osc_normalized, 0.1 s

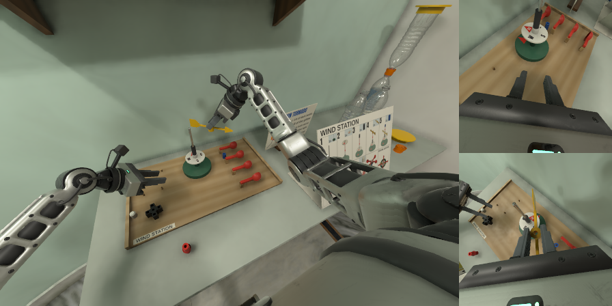R 592 -189 235, 37 52 -77, 81 -59 0, 21. L 524 42 121, 29 -71 -64, -93 -38 0, 35. Base. Head -26 43. Camera 115 -36 547, 66 -32 -68, -43 -90 0

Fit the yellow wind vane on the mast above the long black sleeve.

[0.035, 0.073, 0.064, 0.011, -0.002, 0.085, 1.00, 0.000, 0.000, 0.000, 0.000, 0.000, 0.000, 0.37, 0.000, 0.000, 0.000, 0.000, 0.000]
